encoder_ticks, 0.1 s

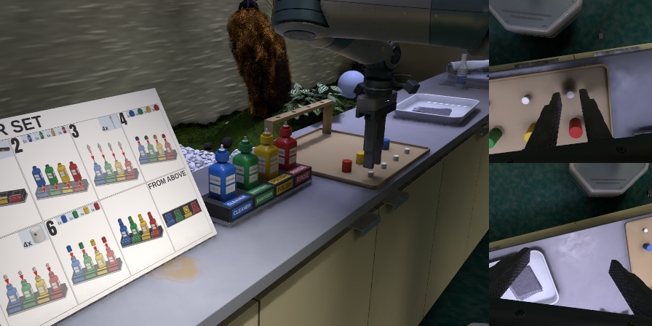R joints 116 52 -91 119 -67 99 -103, 481 -261 309, 0 0 -100, 14 99 0, 128. L joints 100 53 -119 138 -101 72 -80, 409 249 46, 0 -1 -100, -25 97 -1, 30. Torso joints 616. Base. Camera -354 1265 458, 74 -60 -32, -63 -78 1
3365,2643,1010,3407,1289,3172,872,128,3190,2654,700,3623,895,2864,1135,30,616,0,0,2048

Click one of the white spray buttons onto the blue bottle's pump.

3365,2643,1010,3407,1289,3172,872,128,3182,2652,697,3618,886,2861,1136,30,616,0,0,2048
